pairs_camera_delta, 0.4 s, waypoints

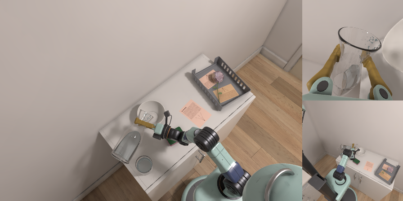R -54 106 1093, -91 -30 27, 20 26 95, 53. Camera 1965, -6 -46 -88

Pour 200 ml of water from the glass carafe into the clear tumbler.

position x=+5 y=-4 z=+30 rotation rx=-1.5 ry=-0.5 rz=+1.1 grip=-9
